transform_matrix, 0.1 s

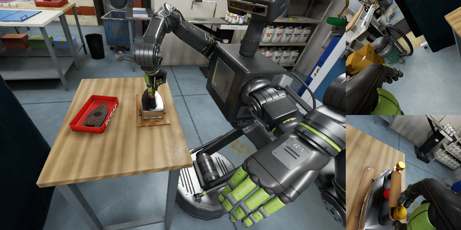R 397 -22 1010, 0 0 -100, -39 -92 0, 32, tips 15 24 124, 24 71 126, 7 70 125, -10 40 66, -22 39 59. L 270 480 1098, 1 0 -100, -97 -26 -1, 96, tips 15 12 123, 21 -106 124, 4 -106 125, -13 -107 122, -28 -104 102. Base. Camera 462 596 1406, -20 -73 -65, -98 20 6
right matrix: 0.923 -0.385 -0.002 0.397 -0.385 -0.923 0.001 -0.022 -0.002 -0.001 -1.000 1.010; gripper: 0.032; thumb: 0.015 0.024 0.124; index: 0.024 0.071 0.126; middle: 0.007 0.070 0.125; ring: -0.010 0.040 0.066; little: -0.022 0.039 0.059
left matrix: 0.257 -0.966 0.008 0.270 -0.966 -0.257 -0.001 0.480 0.003 -0.008 -1.000 1.098; gripper: 0.096; thumb: 0.015 0.012 0.123; index: 0.021 -0.106 0.124; middle: 0.004 -0.106 0.125; ring: -0.013 -0.107 0.122; little: -0.028 -0.104 0.102
base: 0.000 0.000 0.000

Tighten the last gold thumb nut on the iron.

right matrix: 0.995 0.098 0.001 0.397 0.098 -0.995 0.004 -0.023 0.002 -0.004 -1.000 1.011; index: 0.024 0.070 0.125; little: -0.021 0.039 0.059
left matrix: 0.257 -0.966 0.009 0.270 -0.966 -0.257 -0.001 0.479 0.003 -0.008 -1.000 1.099
